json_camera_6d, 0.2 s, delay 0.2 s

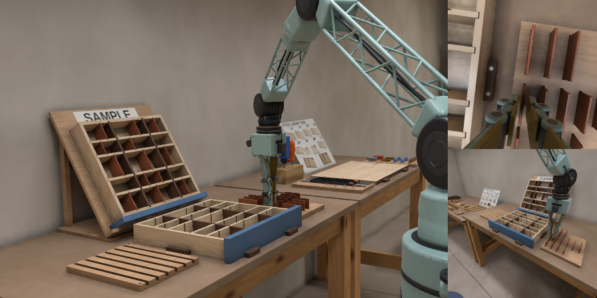R 165 180 1897, 2 99 12, 56 -11 82, 15. Camera 477, -2 -99 -12
{"arm": {"position": [0.165, 0.180, 1.897], "rotation": [-0.830, -0.046, 0.556, 0.557, -0.112, 0.823], "gripper": 0.015}}

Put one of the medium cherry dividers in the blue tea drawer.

{"arm": {"position": [0.165, 0.188, 1.898], "rotation": [-0.830, -0.049, 0.556, 0.557, -0.114, 0.823], "gripper": 0.015}}
